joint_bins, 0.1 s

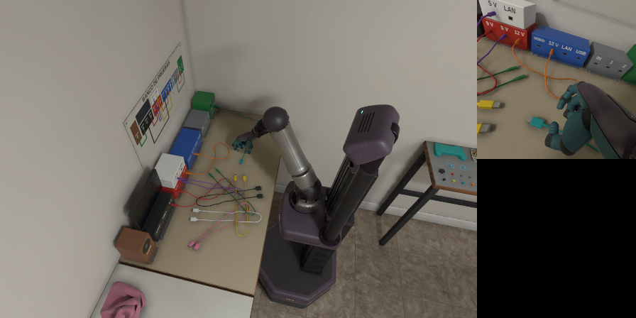R joints 23 34 -40 112 -101 -65 84, 409 -243 41, 6 38 -92, 99 -11 2, 14, tips 18 27 106, 17 68 108, 6 44 75, -10 40 66, -21 39 60. Torso joints 587. Base. Camera 196 730 1220, 15 -61 -78, -97 -23 0

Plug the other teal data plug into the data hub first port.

128 128 128 128 129 128 128 37 128 128 128 128 128 128 128 128 128 128 128 128 128 128 128 128 128 128 128
